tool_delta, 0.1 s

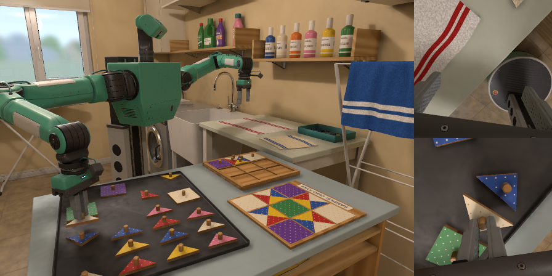R -340 385 662, 0 100 0, -37 0 -93, 11. L 212 217 1610, 0 100 0, -50 0 -87, 110. Base. Camera 439, 0 26 96, 100 1 0

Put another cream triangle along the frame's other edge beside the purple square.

R511477478500499507489 L500500500500500500500 B500500500
